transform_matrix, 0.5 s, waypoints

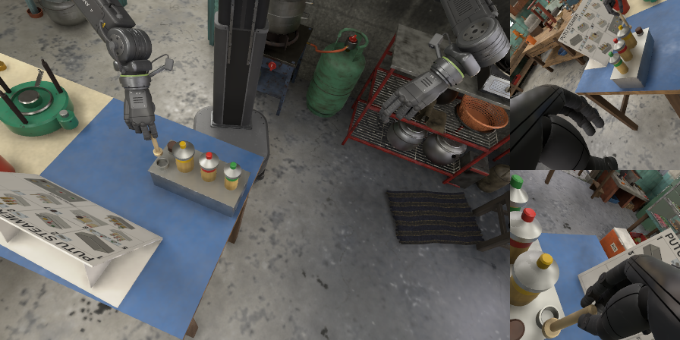R 590 -248 210, -1 0 -100, 98 18 -1, 4, tips 13 30 104, 20 48 105, 5 46 106, -8 36 48, -18 35 44. L 605 319 347, 0 1 -100, -42 91 1, 32, tips 13 -17 105, 20 -62 105, 5 -62 105, -8 -34 56, -18 -33 50. Base. Camera 1053 -87 805, -52 14 -84, 4 99 14
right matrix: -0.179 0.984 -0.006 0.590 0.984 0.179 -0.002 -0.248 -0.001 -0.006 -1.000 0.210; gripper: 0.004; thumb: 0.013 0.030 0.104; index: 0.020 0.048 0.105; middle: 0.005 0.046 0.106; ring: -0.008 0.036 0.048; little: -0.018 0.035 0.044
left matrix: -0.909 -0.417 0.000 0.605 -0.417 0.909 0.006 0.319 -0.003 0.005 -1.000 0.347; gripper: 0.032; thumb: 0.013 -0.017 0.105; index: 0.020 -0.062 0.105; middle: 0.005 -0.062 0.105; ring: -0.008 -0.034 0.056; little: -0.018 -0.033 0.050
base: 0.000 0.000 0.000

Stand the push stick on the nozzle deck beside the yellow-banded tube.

right matrix: -0.171 0.985 -0.004 0.611 0.985 0.171 0.004 -0.231 0.005 -0.003 -1.000 0.204; gripper: 0.000; thumb: 0.013 0.036 0.103; index: 0.020 0.044 0.104; middle: 0.005 0.042 0.104; ring: -0.008 0.035 0.048; little: -0.018 0.035 0.043
left matrix: -0.909 -0.417 0.000 0.605 -0.417 0.909 0.005 0.319 -0.002 0.004 -1.000 0.348; gripper: 0.033; thumb: 0.013 -0.017 0.104
